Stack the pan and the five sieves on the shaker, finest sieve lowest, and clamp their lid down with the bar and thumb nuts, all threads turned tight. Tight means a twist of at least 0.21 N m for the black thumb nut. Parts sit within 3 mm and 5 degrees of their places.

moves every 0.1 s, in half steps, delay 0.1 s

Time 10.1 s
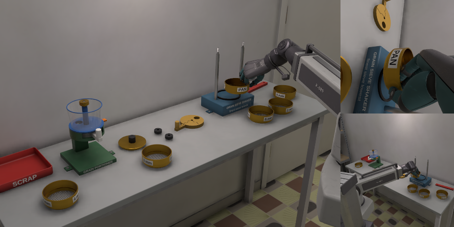C526 R582663642499582557400501496000t518546619i522559622m504557622r488568620l473576607e616621595

R501508522506520500500
R499506512
R498502504502504500500
hold
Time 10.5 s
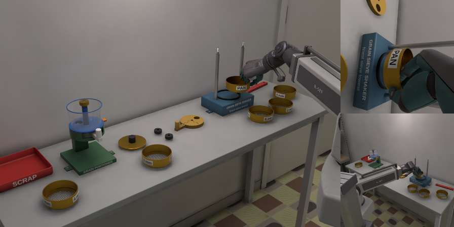C526 R584664647506581559400501509000t518546619i522559622m504557622r488568620l473576607e614623594

hold
R500510494498492500500
R498520494496486500500
R479528521498494500500
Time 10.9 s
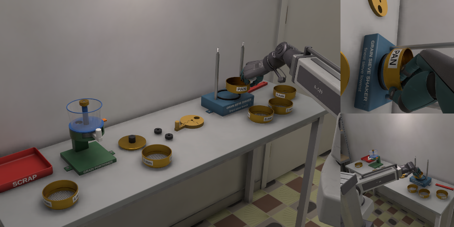C526 R584665646504581558400501505000t518546619i522559622m504557622r488568620l473576607e615623594

R461534550502506500500
R455528555502508500500
R461516542502506500500
R477508521
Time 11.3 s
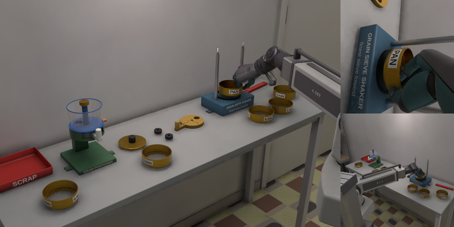C526 R577671655506581558400502508000t518546619i522559622m504557622r488568620l473576607e609628602

hold
R498500500
hold
R500500500500500502500
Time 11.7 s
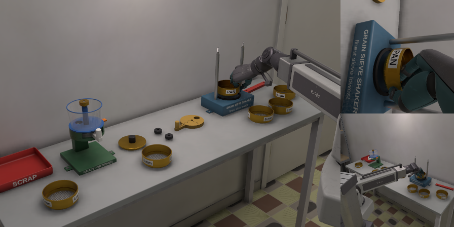C526 R575672657506581559400502509000t518546619i522559622m504557622r488568620l473576607e606629604

R500510500
R500520500
R500520502498500500500
R500514500
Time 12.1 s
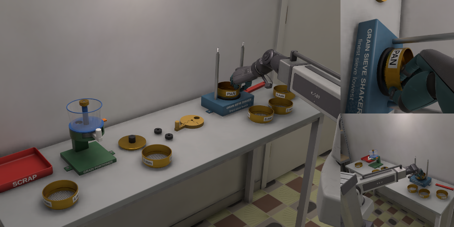C526 R575675657506581559400501509000t518546619i522559622m504557622r488568620l473576607e607631604

hold
R498502500
hold
hold
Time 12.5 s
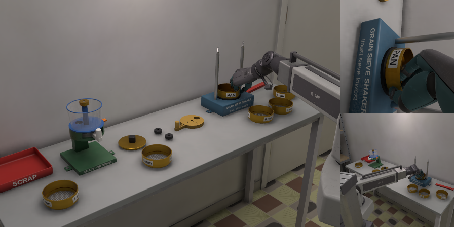C526 R575676657506581558400501509000t518546619i522559622m504557622r488568620l473576607e607633605

Rt498503499i500495499m500492497
Rt499501500i500498500m500497499
Rt500501500i500501500m500501500
Rt500501499r500501500l500501500
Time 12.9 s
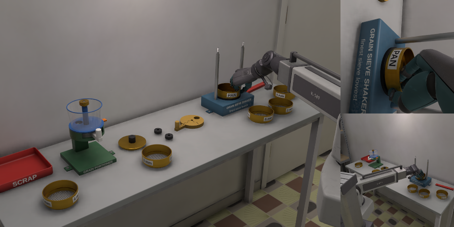C526 R575676657506581558400501509000t517543621i522558622m504557622r488568620l473576607e607633605

Ri500502500m500501500r500502500l500502500
Rt500500499i500503500m500501500r500502500
Rt500498499i500506500m500503499r500504500l500504499
Rt501497499m500505499
Rt501497500i500502500m500503500r500502500l500502500
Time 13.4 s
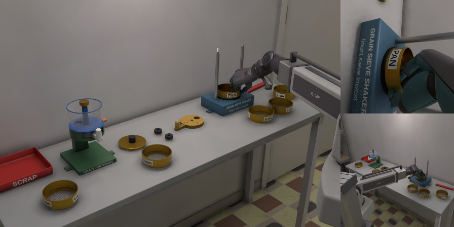C526 R575676657506581558400501509004t517542620i522562622m504560622r488571620l473578607e607633605

Rt499493501m500502501r500499500l500499500
Rt498492502i500501500m500501501r500497500l500498500
Rt498493502m500501501r500496500l500497501
Rt499495501i499501500m500501500r500496500
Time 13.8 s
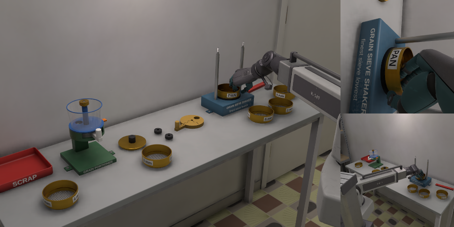C526 R575676657506581558400501509014t517536620i522565622m504564623r488572620l473579607e607633605

Rt499497501i499499501m500501500r500497500l500497501
Rr500497500
R500496500l500497500
R500472500l500497500
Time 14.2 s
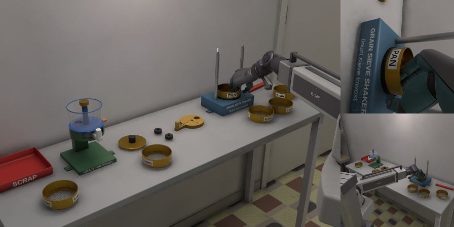C526 R575676657506581558400501509020t515531622i521565623m504565623r488567620l473576607e607633605

R504448498l500497500
R531458482502494500500l500498500
R560482468506486500500l500498500
R584504471506484500500l500497500
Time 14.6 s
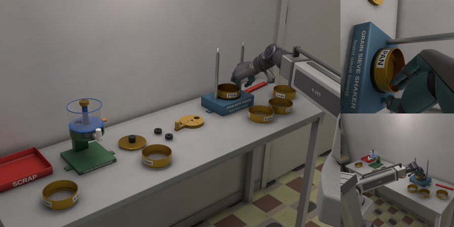C526 R578668655505581559400501507020t515530622i521565623m504565623r488566620l473572608e610626603

R595516482502486500500l500497500
R602518492500490500500l500497500
R602516498500490500500
R602514500500490500500
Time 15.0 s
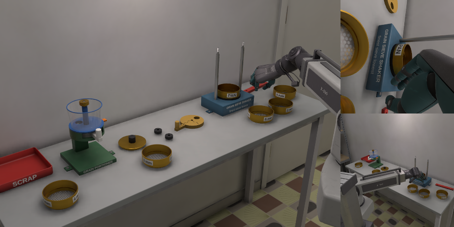C526 R598670650498579562400500496020t515530622i521565623m504565623r488566620l473569608e629629599

R602514500498490498500l500499500
R602518500498490498500
R596524500500492498500
R568532500500494500500
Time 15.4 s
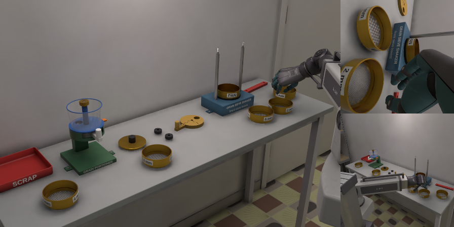C526 R620673649492579561401500488020t515530622i521565623m504565623r488566620l473568608e649631600

R538536500498496500500
R516524501498498498500
hold
hold
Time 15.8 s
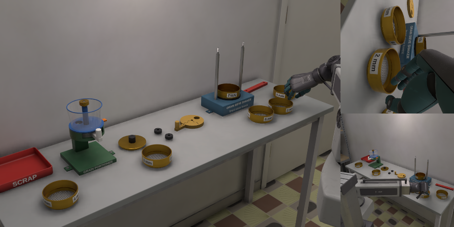C526 R630679649490578561401499484020t515530622i521565623m504565623r488566620l473568608e658636602

R498500500
R498504500t500502500i500498500m500499500r500497500l500498500
R496522500t500504499i500497500l500497500
R494538500t501509497i500494499m500498499
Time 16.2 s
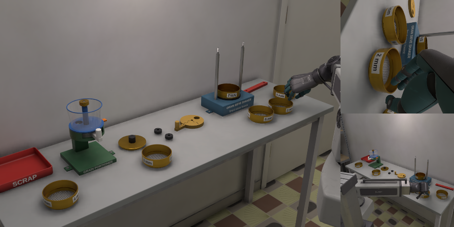C526 R631680649490579561401500484018t515531622i521564623m504564623r488565620l473566608e658637602

R494542500t499500500i500499500m500501500l500499500
R498536500t499498501i500501500m500499500
R498522498
hold
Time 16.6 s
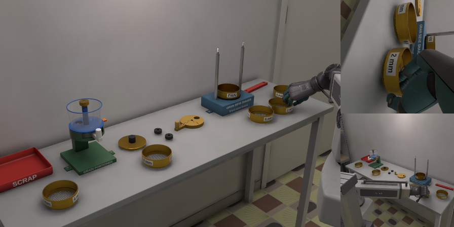C526 R630689649490579561401500485014t515533622i521562623m504564623r488563620l473565608e657643602

R498500500
hold
Rt501507500i500494499m500495500r500504500l501505500
Rt503516496i500491498m500494499l501506500
Rt503515496m500494499r500504500
Rt502511496m500493498l500503500
